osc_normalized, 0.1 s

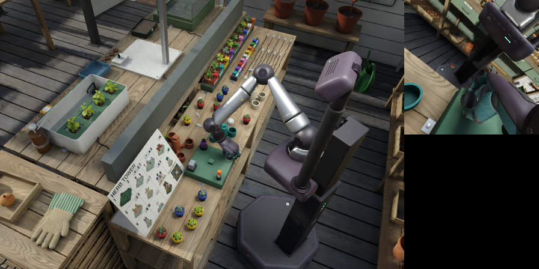R 342 181 71, 0 -1 -100, -87 -49 0, 33, tips 14 20 124, 24 67 125, 6 68 125, -10 43 56, -22 42 51. Base. Camera -344 1018 1461, 48 -44 -75, -65 -76 3

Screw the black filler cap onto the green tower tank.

[0.002, -0.001, -0.002, 0.005, -0.001, 0.070, 0.20, 0.000, -0.014, 0.001, -0.002, 0.015, 0.000, 0.000, 0.015, 0.001, 0.000, 0.000, 0.000, 0.000, 0.000, 0.000, 0.000, 0.000, 0.000]
